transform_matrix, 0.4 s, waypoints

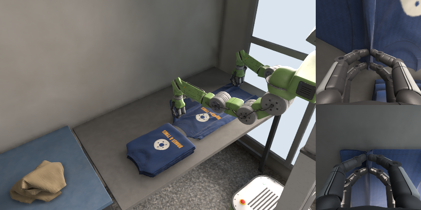R 662 -297 42, 1 0 -100, -100 0 -1, 0, tips 18 -10 145, 18 6 143, -18 8 144, -18 -8 144. L 662 306 41, 0 0 -100, -100 0 0, 0, tips 18 10 145, 18 -6 143, -18 -8 144, -18 8 144. Base. Camera -332 1105 1106, 67 -43 -60, -58 -81 -6
right matrix: 0.000 -1.000 0.010 0.662 -1.000 0.000 -0.002 -0.297 0.002 -0.010 -1.000 0.042; gripper: 0.000; thumb: 0.018 -0.010 0.145; index: 0.018 0.006 0.143; middle: -0.018 0.008 0.144; ring: -0.018 -0.008 0.144
left matrix: 0.002 -1.000 0.004 0.662 -1.000 -0.002 0.003 0.306 -0.003 -0.004 -1.000 0.041; gripper: 0.000; thumb: 0.018 0.010 0.145; index: 0.018 -0.006 0.143; middle: -0.018 -0.008 0.144; ring: -0.018 0.008 0.144
base: 0.000 0.000 0.000

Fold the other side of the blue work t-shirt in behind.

right matrix: 0.000 -1.000 0.001 0.639 -1.000 0.000 0.004 -0.298 -0.004 -0.001 -1.000 0.060; thumb: 0.018 0.004 0.138; index: 0.018 -0.010 0.136; middle: -0.018 -0.010 0.135; ring: -0.018 0.012 0.134
left matrix: 0.003 -1.000 -0.004 0.639 -1.000 -0.003 -0.003 0.308 0.003 0.004 -1.000 0.059; thumb: 0.018 -0.002 0.139; index: 0.018 0.010 0.136; middle: -0.018 0.011 0.135; ring: -0.018 -0.009 0.135
base: 0.001 0.000 0.000
